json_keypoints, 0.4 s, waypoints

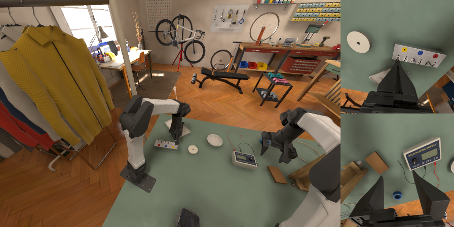R 399 -292 118, 2 1 -100, 4 100 2, 75. L 322 192 62, 4 -2 -100, -27 96 -3, 2. Camera -84 37 655, 69 33 -65, 43 -90 0
{"right": {"points": [396.2, -294.2, 238.2, 397.0, -339.9, 117.5, 400.6, -245.0, 119.0]}, "left": {"points": [316.7, 194.6, 181.8, 318.7, 202.5, 61.6, 324.4, 181.8, 62.2]}}

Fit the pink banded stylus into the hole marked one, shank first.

{"right": {"points": [396.2, -294.1, 238.2, 397.0, -339.8, 117.5, 400.6, -244.8, 119.0]}, "left": {"points": [317.7, 196.4, 176.2, 317.9, 204.5, 56.1, 322.2, 185.0, 56.4]}}
